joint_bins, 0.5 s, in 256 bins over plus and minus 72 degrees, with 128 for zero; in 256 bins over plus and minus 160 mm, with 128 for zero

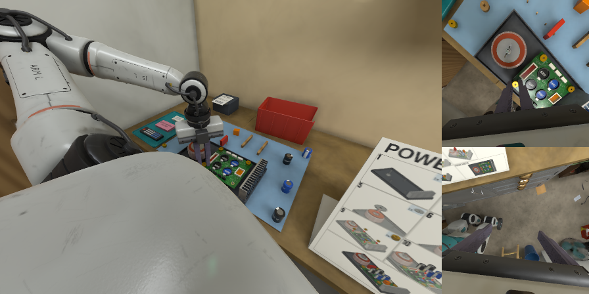R joints 30 116 -7 120 123 -99 24, 275 -416 216, 0 0 -100, 0 -100 0, 128. L joints 35 115 -41 138 -78 73 -75, 251 396 54, 0 0 -100, 96 -27 0, 16. Torso joints 364. Base. Head 58 42. Camera 115 70 440, 40 63 -67, 84 -54 0

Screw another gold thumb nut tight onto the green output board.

128 128 128 128 128 128 128 255 134 125 124 128 127 131 27 0 128 128 128 128 128 128
